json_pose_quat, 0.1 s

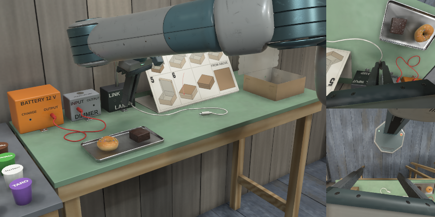R 360 -108 333, 0 0 -100, 0 100 0, 128. L 735 304 85, 27 16 -95, -50 86 1, 12. Base. Camera -399 702 522, 84 -40 -36, -43 -90 -2
{"right": {"position": [0.360, -0.108, 0.333], "rotation": [0.001, 0.000, -1.000, 0.000], "gripper": 0.128}, "left": {"position": [0.735, 0.304, 0.085], "rotation": [0.152, -0.257, 0.953, 0.044], "gripper": 0.012}, "base": [0.000, 0.000, 0.000]}

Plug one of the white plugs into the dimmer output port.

{"left": {"position": [0.757, 0.352, 0.076], "rotation": [0.155, -0.156, 0.975, 0.027], "gripper": 0.000}}
